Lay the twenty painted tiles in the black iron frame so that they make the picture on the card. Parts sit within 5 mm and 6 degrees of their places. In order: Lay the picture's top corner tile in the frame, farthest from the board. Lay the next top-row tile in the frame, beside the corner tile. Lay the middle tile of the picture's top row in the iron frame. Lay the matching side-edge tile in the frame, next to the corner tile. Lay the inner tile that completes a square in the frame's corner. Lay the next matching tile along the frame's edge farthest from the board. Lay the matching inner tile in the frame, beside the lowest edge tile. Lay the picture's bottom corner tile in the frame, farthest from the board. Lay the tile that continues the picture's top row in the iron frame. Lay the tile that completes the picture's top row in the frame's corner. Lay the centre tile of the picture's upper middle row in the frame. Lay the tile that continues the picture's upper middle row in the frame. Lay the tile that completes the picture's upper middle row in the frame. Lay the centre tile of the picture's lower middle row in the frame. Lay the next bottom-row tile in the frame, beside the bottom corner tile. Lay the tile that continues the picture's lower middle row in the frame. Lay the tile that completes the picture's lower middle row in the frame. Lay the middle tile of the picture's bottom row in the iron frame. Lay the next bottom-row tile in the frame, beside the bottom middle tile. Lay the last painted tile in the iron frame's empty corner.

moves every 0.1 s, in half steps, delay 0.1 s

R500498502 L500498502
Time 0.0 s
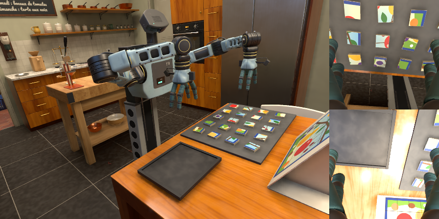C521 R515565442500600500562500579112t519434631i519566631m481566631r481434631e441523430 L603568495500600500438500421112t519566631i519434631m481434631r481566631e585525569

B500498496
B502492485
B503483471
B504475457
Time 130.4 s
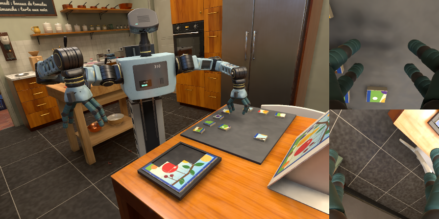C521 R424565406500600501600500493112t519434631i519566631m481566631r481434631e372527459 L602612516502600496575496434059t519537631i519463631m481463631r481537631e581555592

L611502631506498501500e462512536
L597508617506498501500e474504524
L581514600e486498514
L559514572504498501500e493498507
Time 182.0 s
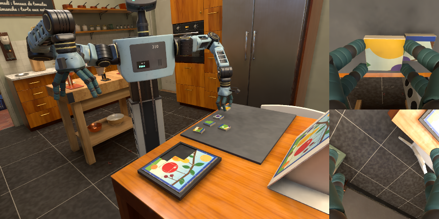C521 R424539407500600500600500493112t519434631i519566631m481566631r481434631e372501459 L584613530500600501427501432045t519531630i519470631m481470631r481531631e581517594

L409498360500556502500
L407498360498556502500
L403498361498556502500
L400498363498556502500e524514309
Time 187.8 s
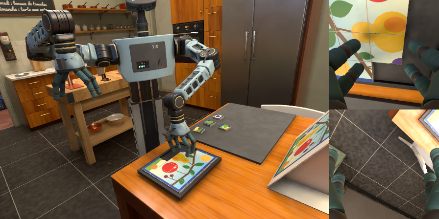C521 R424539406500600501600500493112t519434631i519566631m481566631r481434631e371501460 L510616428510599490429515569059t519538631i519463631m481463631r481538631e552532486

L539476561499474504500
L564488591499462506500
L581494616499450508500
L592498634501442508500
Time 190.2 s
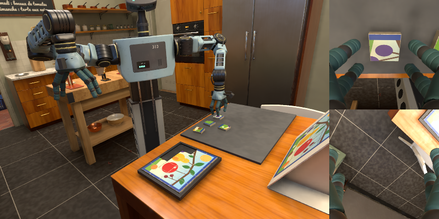C521 R424539406500600500600500493112t519434631i519566631m481566631r481434631e372501459 L574615523500600500429500429059t519538631i519463631m481463631r481538631e587519587

hold
hold
L498500502
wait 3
L498520502
L498538500t500496500i500503500m500503500r500496500
L498546500i500506500m500506500r500494500e525502459
L498540502t500495500i500505500m500505500r500495500e522500461
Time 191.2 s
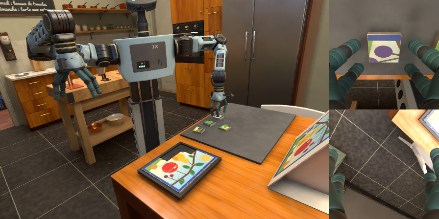C521 R424539407500600500600500493112t519434631i519566631m481566631r481434631e372501459 L574617523500600500429500429058t519537631i519463631m481463631r481537631e588519585

L498526502t500495500i500505500m500505500r500495500e514498474
L498514502t500499500i500501500m500501500r500499500e506502485
L498506502t500497500i500506499m500506499r500494499
Lt500494499i500511498m500511498r500489498
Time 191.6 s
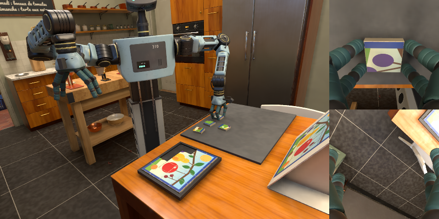C521 R424539406500600500600500493112t519434631i519566631m481566631r481434631e372501459 L573623523500600500429500429048t519532631i519468631m481468631r481532631e590519580

Lt500492499i500514498m500514498r500486498
Li500513498r500487498
Lm500513498
hold
L500498502
L500486502
L498470500
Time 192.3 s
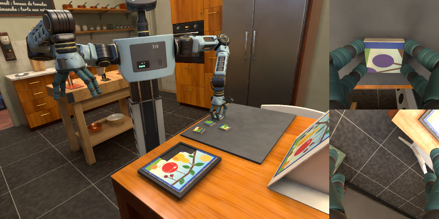C521 R424539406500600500600500493112t519434631i519566631m481566631r481434631e372501459 L573623523500600500429500429045t519531631i519469631m481469631r481530631e591519580

L496452497
L491444491500494500500
L478450472500484500500
L460464447500472500500
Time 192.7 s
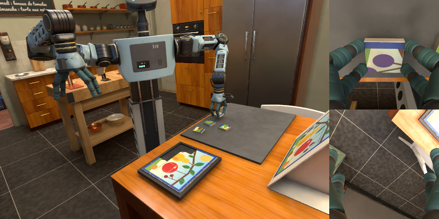C521 R424539406500600500600500493112t519434631i519566631m481566631r481434631e372501459 L573617523500600500430500429045t519531631i519470631m481470631r481531631e589518583

L439478413500456500500
L421490388500442500500
L409494370500434500500
L402498365500430500500
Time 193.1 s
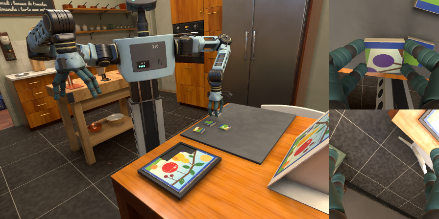C521 R424539406500600500600500493112t519434631i519566631m481566631r481434631e372501459 L565613511500600500446500416045t519531631i519470631m481470631r481531631e594521572

L398498362498428500500e504530300
L396498364498428500500e484526309
L396496362498428500500
L398496362498428500500
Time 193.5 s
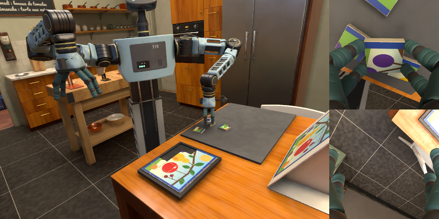C521 R424539406500600500600500493112t519434631i519566631m481566631r481434631e372501459 L550613489501600501481501402045t519531631i519470631m481470631r481531631e597526541

L398496362498428502500
L398498362496428501500
L398498362496428501500
L402500365496428499500
